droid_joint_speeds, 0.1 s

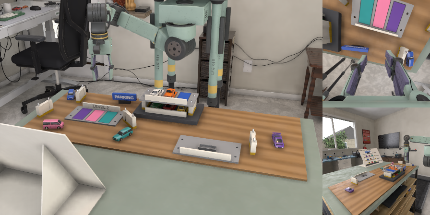R joints 104 106 -68 119 -65 100 6, 516 -247 133, 0 0 -100, 25 -97 -1, 48. Torso joints 620. Base. Camera 1725 356 646, -86 -26 -45, -28 96 -1

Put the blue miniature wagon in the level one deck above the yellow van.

[0.22, 0.13, -0.37, -0.47, -0.18, -0.19, -1.05, 0.60, 0.001, 0.000, 0.000, 0.00]
